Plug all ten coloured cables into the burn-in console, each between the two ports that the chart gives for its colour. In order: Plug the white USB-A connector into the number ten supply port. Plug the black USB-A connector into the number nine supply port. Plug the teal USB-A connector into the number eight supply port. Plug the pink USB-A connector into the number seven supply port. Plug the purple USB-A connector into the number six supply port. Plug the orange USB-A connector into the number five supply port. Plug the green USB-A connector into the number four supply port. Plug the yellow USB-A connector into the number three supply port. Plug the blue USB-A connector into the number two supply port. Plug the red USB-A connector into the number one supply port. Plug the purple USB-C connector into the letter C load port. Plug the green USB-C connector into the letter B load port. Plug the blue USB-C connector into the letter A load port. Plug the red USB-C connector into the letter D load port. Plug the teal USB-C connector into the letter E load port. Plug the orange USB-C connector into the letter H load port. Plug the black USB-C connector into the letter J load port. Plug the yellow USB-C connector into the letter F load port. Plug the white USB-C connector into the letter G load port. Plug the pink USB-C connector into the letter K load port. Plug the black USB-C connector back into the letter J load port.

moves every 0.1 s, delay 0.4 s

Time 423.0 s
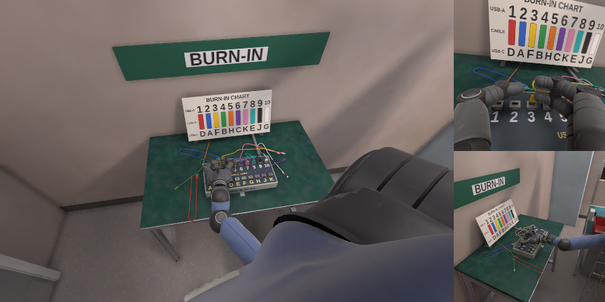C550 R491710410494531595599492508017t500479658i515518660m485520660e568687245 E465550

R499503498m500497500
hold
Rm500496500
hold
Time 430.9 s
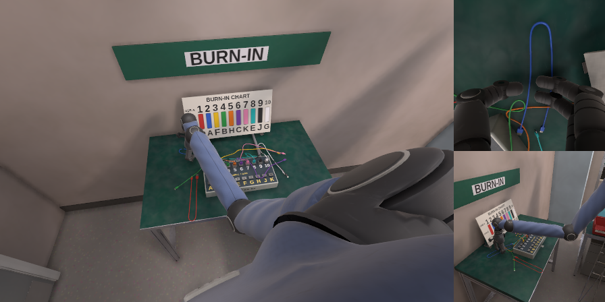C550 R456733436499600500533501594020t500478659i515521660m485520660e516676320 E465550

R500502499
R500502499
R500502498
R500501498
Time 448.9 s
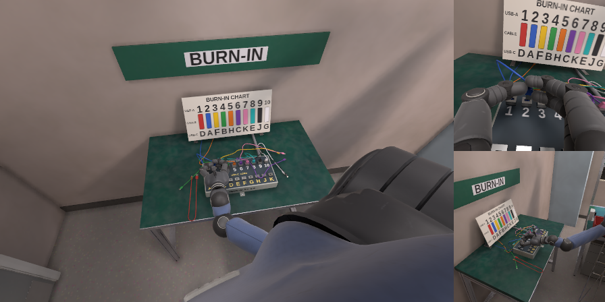C550 R485709406486530594598493517001t500485659i515502659m485515661e590683268 E465550

R499503499501498498500
R499502500
R499501500
R499500499500499500500
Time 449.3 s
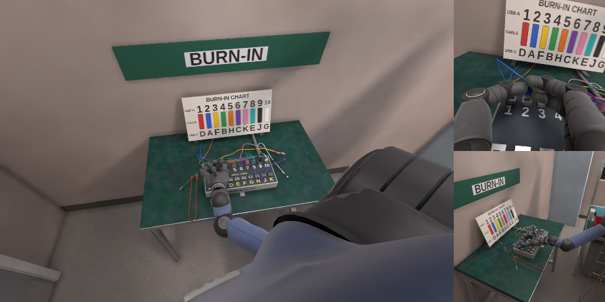C550 R485711406485530594598491519001t500485659i515502659m485515661e592682269 E465550

R499499499
R500499499
R500499500
R500500500
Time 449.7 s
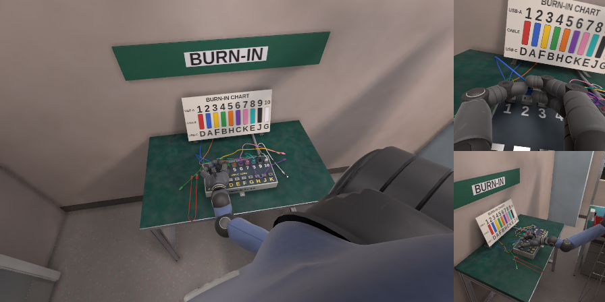C550 R485712406484529594597489520001t500485659i515502659m485515661e593682269 E465550

hold
R500499499
R500499499
R500500500
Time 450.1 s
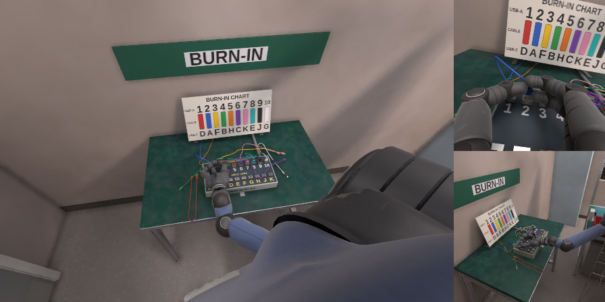C550 R485712407483529594597489521001t500485659i515502659m485515661e593682270 E465550

hold
R500498498
hold
hold
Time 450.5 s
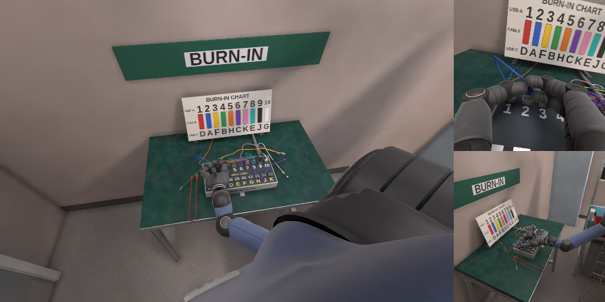C550 R485713407483529594597489521001t500485659i515502659m485515661e593682270 E465550

hold
hold
hold
R499499499
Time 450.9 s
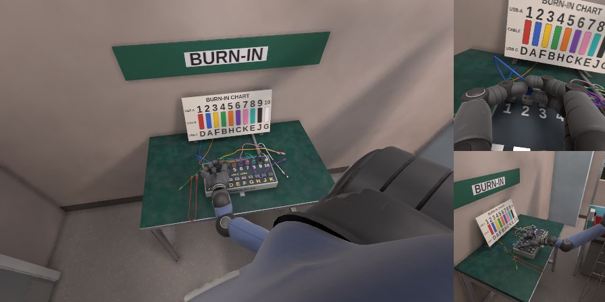C550 R485713407483529594597489521001t500485659i515502659m485515661e593682270 E465550

R499500499501501500500
R499500498502501500500
hold
R498499498
R498499499500500501500
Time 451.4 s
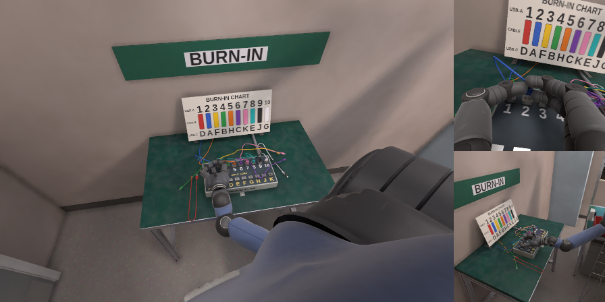C550 R485713407484529594597489520001t500485659i515502659m485515661e592682269 E465550

R499500499500500502500
R500499499500501504500
R501499499499501505500
R501499499499499506500
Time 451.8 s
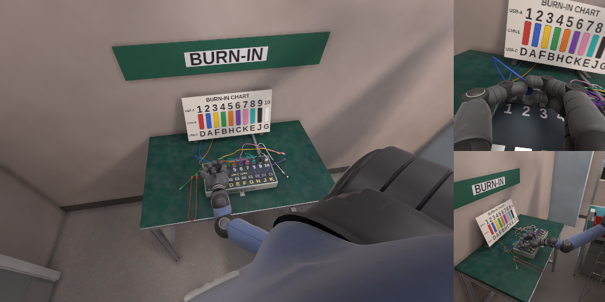C550 R484713407484528595597490520001t500485659i515502659m485515661e591683269 E465550

R502499499500498505500
R501499499500500504500
R501499500500501504500
R500499499500501502500
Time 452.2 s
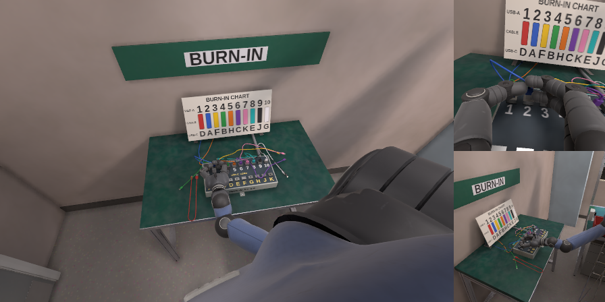C550 R485713407482528594598497519001t500485659i515502659m485515661e593682268 E465550

hold
hold
hold
R500499499498500500500
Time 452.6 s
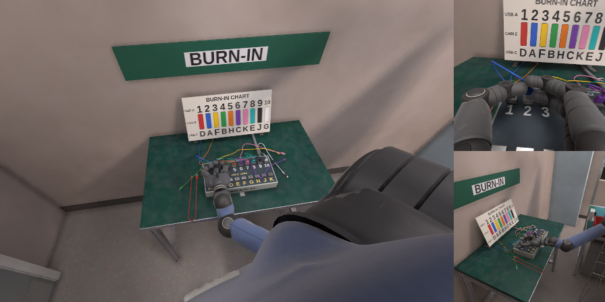C550 R485713407481527594598501519001t500485659i515502659m485515661e593682268 E465550

R500499499496501500500
R499499499495501499500
R499500499494501499500
R500500499493501499500
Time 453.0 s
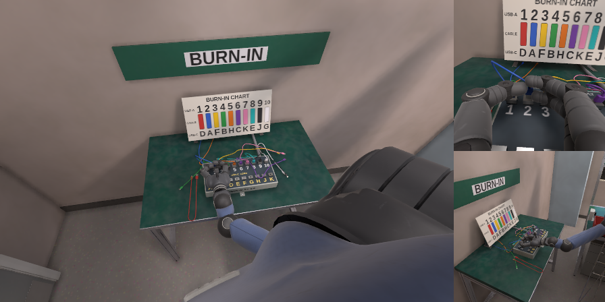C550 R485713407482528594598502519001t500485659i515502659m485515661e593682268 E465550

R500500499493501499500
R500500499495501499500
R500501499497500499500
R500501498
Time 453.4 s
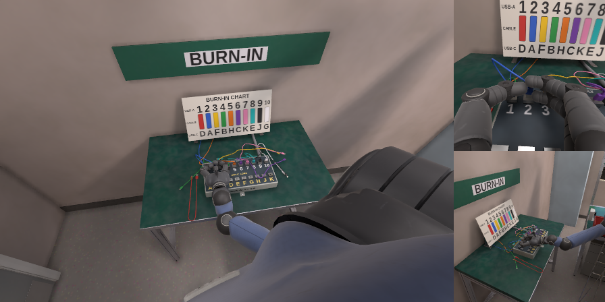C550 R485714407483537592599502517001t500485659i515502659m485515661e591683268 E465550

R500502498499499500500
R500503498
R500503499500501500500
R500502498500502500500
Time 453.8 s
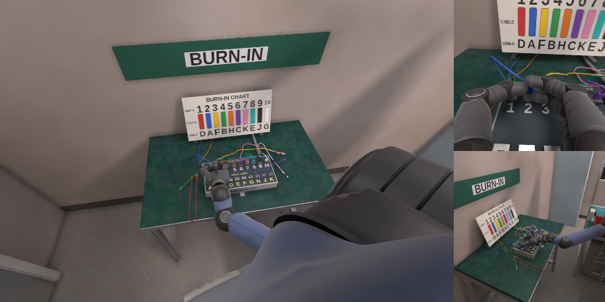C550 R485714407484542590599502516001t500485659i515502658m485515661e590683268 E465550

R500502498
hold
hold
hold
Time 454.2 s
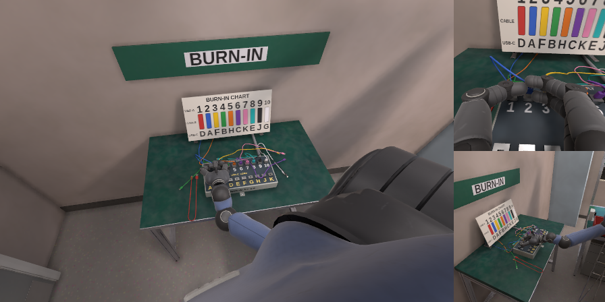C550 R485714407485542589599502516000t500485659i515501658m485515661e589683268 E465550

R500502498500498500500
R500503498
R500503498
R499503498
R499504498
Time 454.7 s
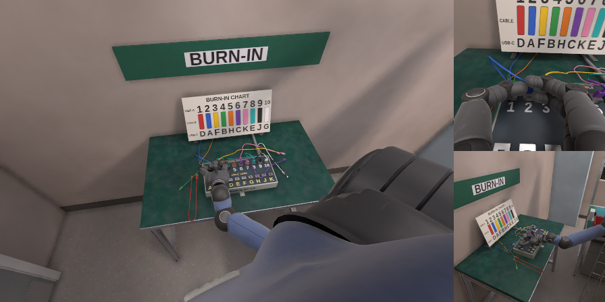C550 R485714407485542589599503516000t500485659i515501658m485515661e590683268 E465550

hold
R500504499
hold
hold
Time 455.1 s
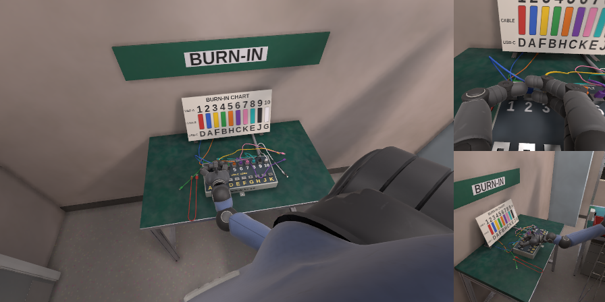C550 R485715407483542589599503517000t500485659i515501658m485515661e591683268 E465550

R500502499
hold
hold
hold
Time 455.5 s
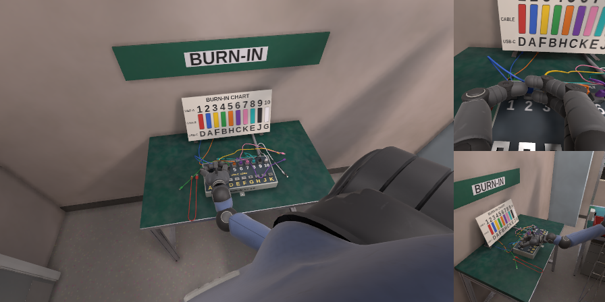C550 R485716407483542589598503517000t500485659i515501658m485515661e591683268 E465550

R500502499499500499500
R500503499498500499500e501500504
Re501499505
R500504499498500500500
R500504499497500500500
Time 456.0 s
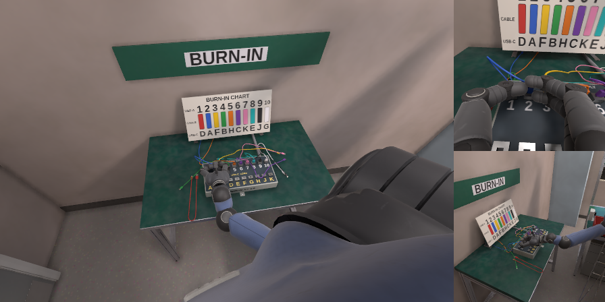C550 R485716407483542589598502517000t500485659i515501658m485515661e591683268 E465550

hold
hold
R500502499
R500500499t500511494i500495497m500488494
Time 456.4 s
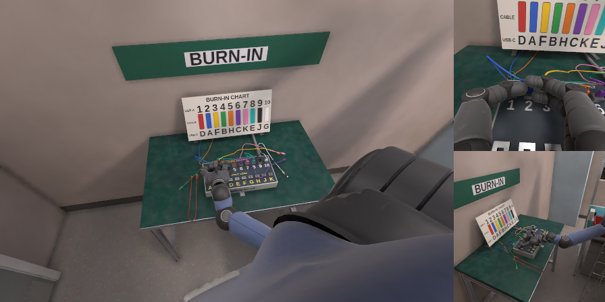C550 R485716407484545588599502517001t500485659i515501658m485515661e591683270 E465550

Rt500507496i500500499m500492496
Rt500500498i500510501m500498497
Rt500495501i500516502m500503499
Rt500494501i500516503m500504499
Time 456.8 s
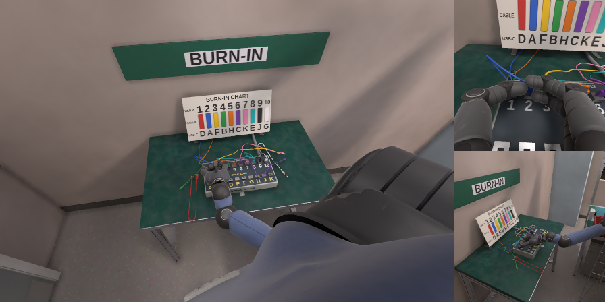C550 R485715407484546587599502517001t500485659i515502658m485515661e591683270 E465550

Rt500494501i500514502
Rt500498500i500510501m500504500
Ri500508501
R500498499
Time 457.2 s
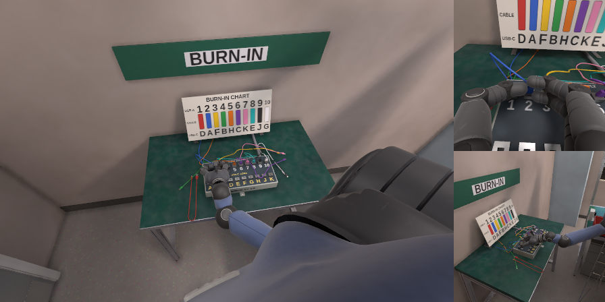C550 R485716407484546587599502517008t500483658i515511659m485516660e591683269 E465550

R501495498m500502501
R501490497501501499500i500502501m500501501
R500484497506504497500i500501501m500499501
R498482497511507495500i500499501e475507493
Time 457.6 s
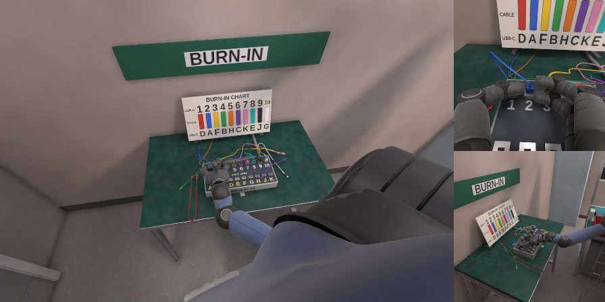C550 R485716407484546587599502517018t500480659i515521660m485519659e591683269 E465550

R496488499512508494500i500496500
R494495502511507494500
R492500503i500496499
R493500503
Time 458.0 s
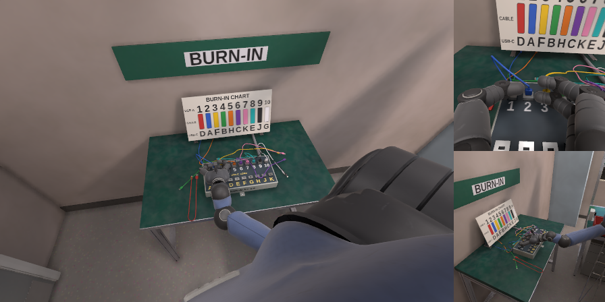C550 R485711406488542590599499513019t500480659i515523661m485520660e585685267 E465550

R497498502501501500500
hold
hold
hold
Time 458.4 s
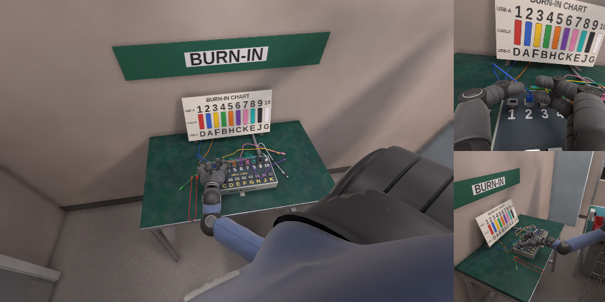C550 R483710408497532595599492506017t500480659i515519660m485519661e577687267 E465550

hold
hold
R499500499
R498501499
R498502498
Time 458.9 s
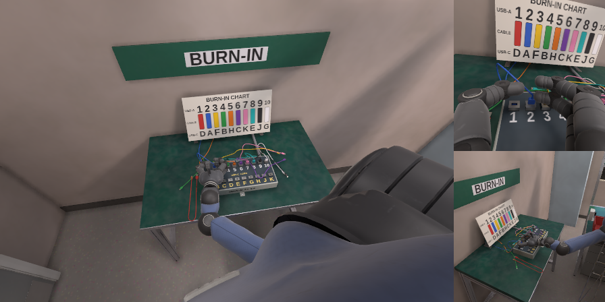C550 R483710408498531595600492505016t500480659i515518660m485519661e576687267 E465550

R499503498
R499503498
R499502498m500499499
R499502498
R499503498
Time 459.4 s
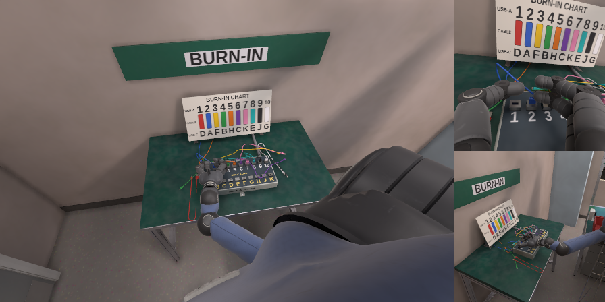C550 R482711408498531595600491505017t500480659i515518660m485519661e575687267 E465550

R499504499
R499505499m500498500
R499505498
Rm500497500
